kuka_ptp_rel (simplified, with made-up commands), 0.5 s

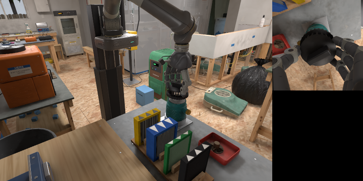R joints 29 59 43 78 -62 70 -155, 718 -35 201, 0 0 -100, -92 38 0, 80, tips 0 -51 176, 30 43 178, 0 52 178, -30 43 178. Torso joints 909. Camera 1156 -592 536, -73 52 -45, 59 80 -4

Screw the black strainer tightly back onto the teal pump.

PTP_REL {A1 -0.67, A2 2.49, A3 -1.19, A4 -0.38, A5 -0.47, A6 -2.58, A7 1.38}
GRIP(65.2)
